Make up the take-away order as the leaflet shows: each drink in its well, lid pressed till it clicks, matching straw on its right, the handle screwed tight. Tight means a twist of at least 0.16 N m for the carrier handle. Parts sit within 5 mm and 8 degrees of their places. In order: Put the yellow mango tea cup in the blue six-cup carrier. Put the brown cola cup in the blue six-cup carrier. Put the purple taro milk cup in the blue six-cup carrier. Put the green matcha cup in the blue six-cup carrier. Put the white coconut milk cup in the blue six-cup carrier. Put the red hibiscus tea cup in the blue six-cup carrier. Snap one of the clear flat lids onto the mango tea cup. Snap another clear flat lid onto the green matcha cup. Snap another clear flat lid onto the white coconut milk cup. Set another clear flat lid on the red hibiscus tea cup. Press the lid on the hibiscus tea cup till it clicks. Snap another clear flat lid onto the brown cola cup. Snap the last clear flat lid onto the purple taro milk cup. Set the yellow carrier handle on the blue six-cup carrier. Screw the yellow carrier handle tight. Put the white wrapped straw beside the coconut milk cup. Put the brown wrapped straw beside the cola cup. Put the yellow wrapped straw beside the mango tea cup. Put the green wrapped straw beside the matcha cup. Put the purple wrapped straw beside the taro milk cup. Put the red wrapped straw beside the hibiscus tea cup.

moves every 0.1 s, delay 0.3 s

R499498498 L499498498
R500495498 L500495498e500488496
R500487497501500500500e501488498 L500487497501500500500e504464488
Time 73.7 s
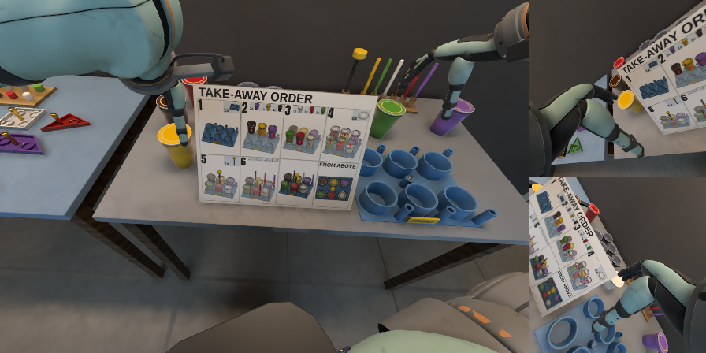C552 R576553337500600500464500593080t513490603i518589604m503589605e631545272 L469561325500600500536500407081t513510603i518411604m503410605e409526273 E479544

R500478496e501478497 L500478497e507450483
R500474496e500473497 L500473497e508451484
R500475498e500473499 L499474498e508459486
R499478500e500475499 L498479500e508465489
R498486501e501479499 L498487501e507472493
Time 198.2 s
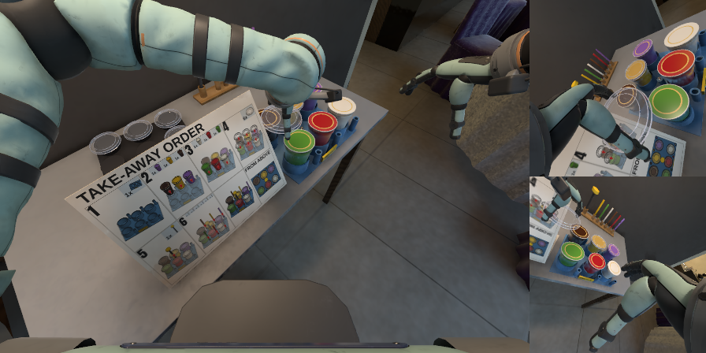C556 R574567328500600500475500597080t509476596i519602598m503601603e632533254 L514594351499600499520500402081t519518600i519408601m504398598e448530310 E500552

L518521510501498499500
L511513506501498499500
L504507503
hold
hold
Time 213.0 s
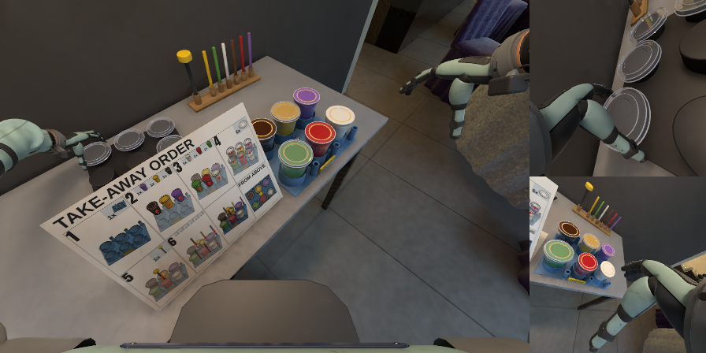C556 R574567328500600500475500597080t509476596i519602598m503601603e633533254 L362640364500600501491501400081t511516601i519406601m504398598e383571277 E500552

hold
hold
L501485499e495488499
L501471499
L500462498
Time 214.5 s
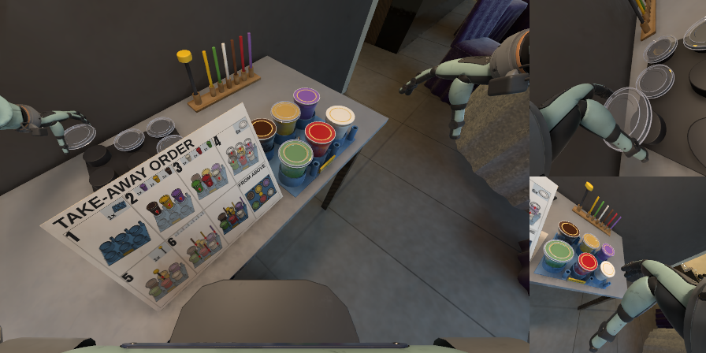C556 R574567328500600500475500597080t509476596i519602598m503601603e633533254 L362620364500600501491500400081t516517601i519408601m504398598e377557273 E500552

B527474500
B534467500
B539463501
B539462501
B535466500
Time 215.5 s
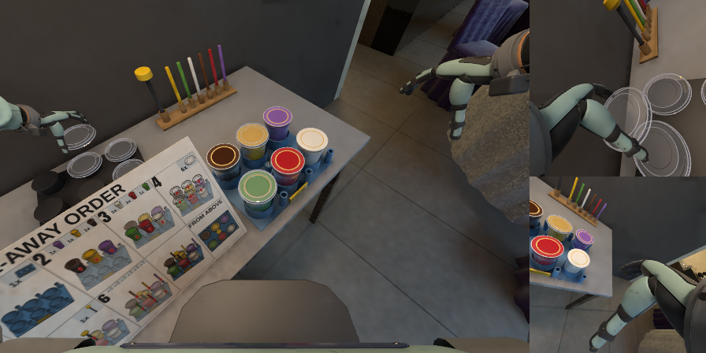C557 R573567327500600500475500597080t509476596i519602598m503601603e631533252 L361620362499600500491500400081t516517601i519408601m504398598e375557270 E500552

hold
hold
hold
hold
hold
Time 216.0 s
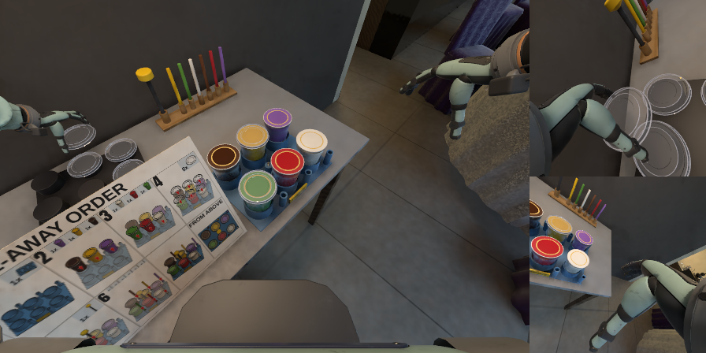C556 R574566328500600500475500597080t509476596i519602598m503601603e634533255 L362620364500600501491501400081t516517601i519408601m504398598e378557273 E500552

L499498497
hold
L504498499
L516495499
L529491499
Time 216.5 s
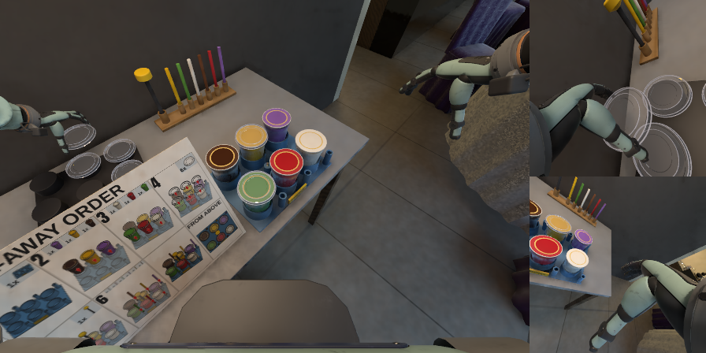C556 R574567328500600500475500597080t509476596i519602598m503601603e633533254 L362620364500600501491501400081t516517601i519408601m504398598e377557273 E500552

L541487498500499500500
L548485497
L552485496
L553485497
L553485498500499499500
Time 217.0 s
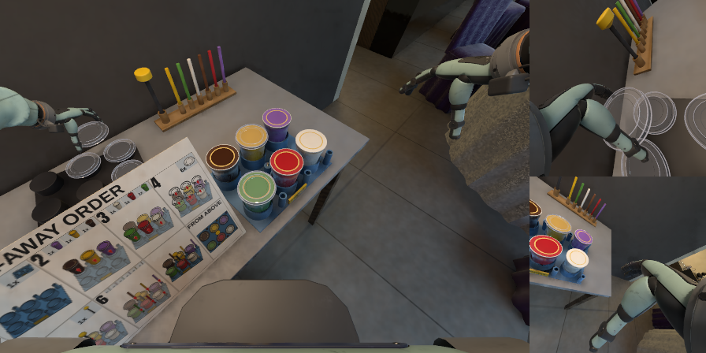C556 R574567328500600500475500597080t509476596i519602598m503601603e633533254 L376617363499600501492501400081t516517601i519408601m504398598e376552270 E500552

L554485497
L554485497499499499500
L553485497e510494517
L553486497500499500500e511496518
L553488497500499500500e513500520
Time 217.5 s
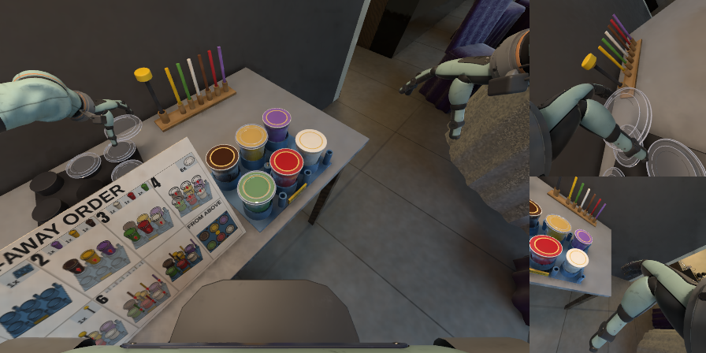C556 R574567328500600500475500597080t509476596i519602598m503601603e633533254 L408608362499600501493501400081t516517601i519408601m504398598e377546273 E500552

L553489498
L554490498
L554493497500499499500
L554494497
L554495497
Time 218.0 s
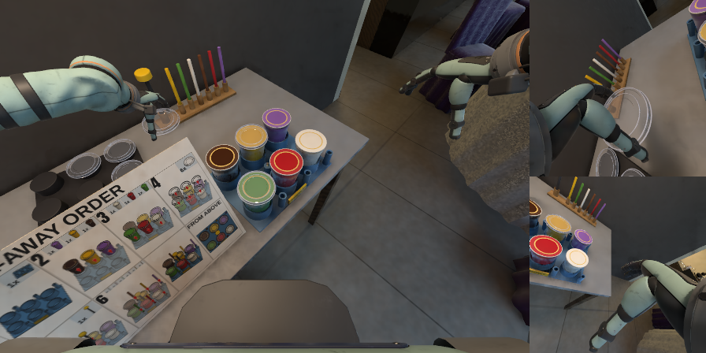C556 R574567328500600500475500597080t509476596i519602598m503601603e633533254 L434603362499600500494500400081t516517601i519408601m504398598e383545282 E500552

L554497497500499500500
L554498497
L554499497e540501526
L553501497
L553503497500499500500
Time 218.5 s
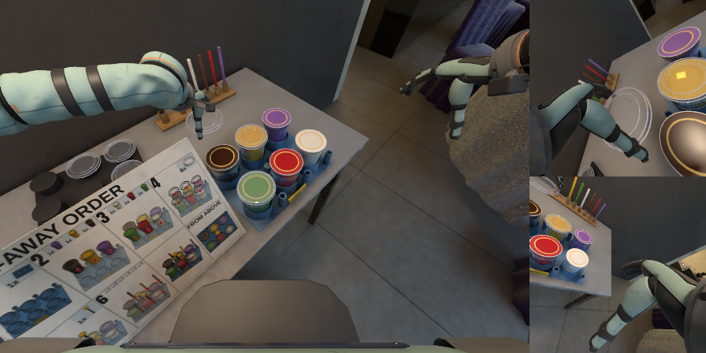C556 R574567328500600500475500597080t509476596i519602598m503601603e633533254 L467601360500600500496500400081t516517601i519408601m504398598e401547300 E500552

L553504497
L553505497
L553504497501499500500
L552504497
L552505497
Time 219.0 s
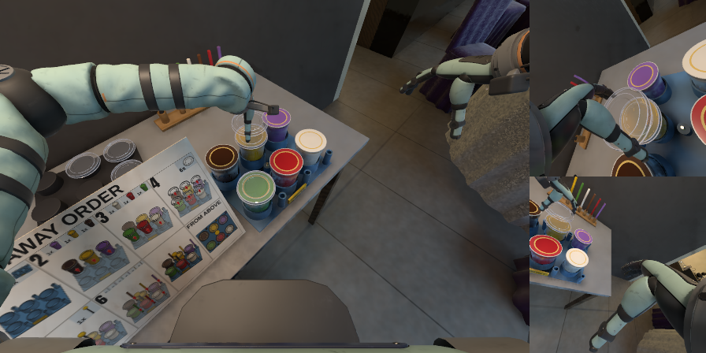C556 R574567328500600500475500597080t509476596i519602598m503601603e633533254 L494603360500600500498500400081t516517601i519408601m504398598e421548309 E500552

L551505497501499499500
L547504497
L541503498
L530502498
L518501499
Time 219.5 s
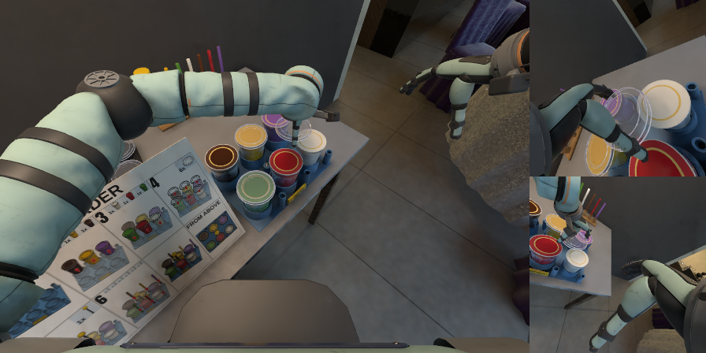C556 R574567328500600500475500597080t509476596i519602598m503601603e632533254 L523607359499600500500500400081t516517601i519408601m504398598e449552312 E500552

L508499499
hold
hold
hold
hold
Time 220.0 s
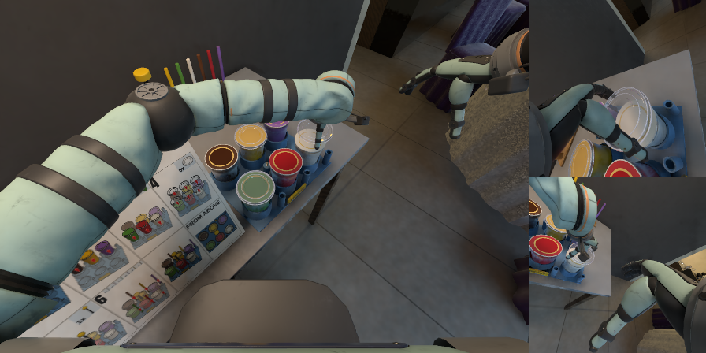C556 R574567328500600500475500597080t509476596i519602598m503601603e632533254 L535608358500600500500500400081t516517601i519408601m504398598e464554309 E500552

hold
hold
L497499499
hold
hold
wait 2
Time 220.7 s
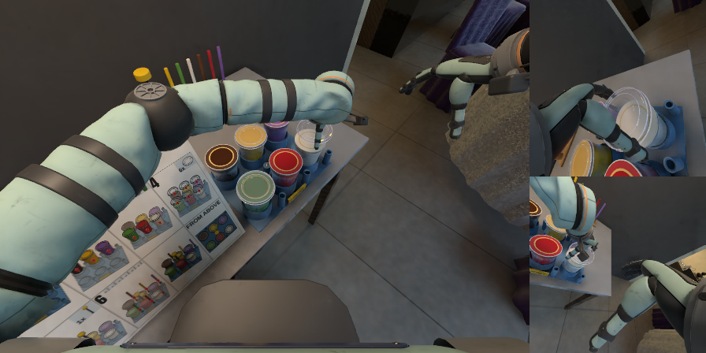C556 R574567328500600500475500597080t509476596i519602598m503601603e632533254 L534608358500600500500500400081t516517601i519408601m504398598e464554309 E500552

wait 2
L497506499500499500500e502501499
L495513500500499501500
L496516500
L498516499
L499513498
L499509499
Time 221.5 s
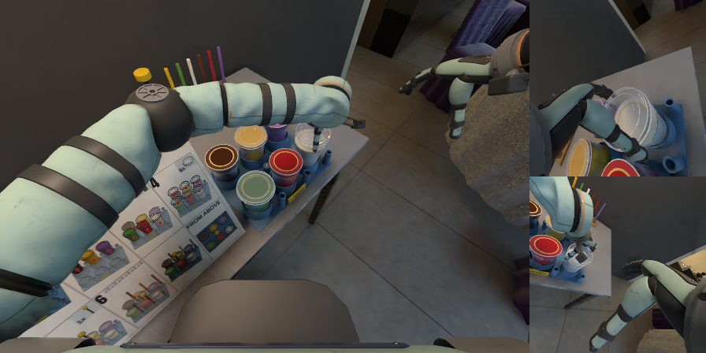C556 R574567328500600500475500597080t509476596i519602598m503601603e632533254 L534612359499600500500500400081t516517601i519408601m504398598e464555309 E500552

L499506499
L499503498
L498502499
L498503499
L499503499
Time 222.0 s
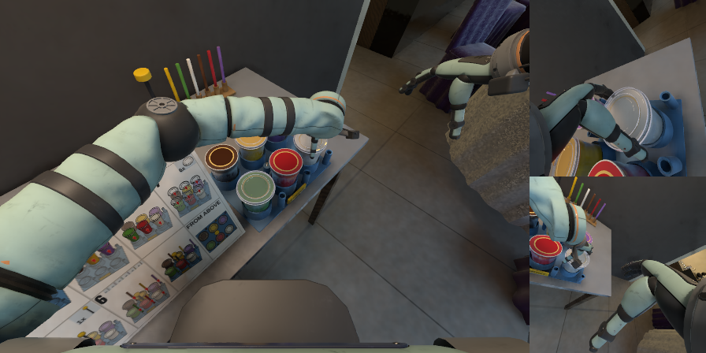C556 R574567328500600500475500597080t509476596i519602598m503601603e632533254 L534619359499600500500500400081t516517601i519408601m504398598e465560308 E500552

hold
hold
L499500499t500494502i500505502
L499498498t500498501i500502501
L498497498t500501500i500499500
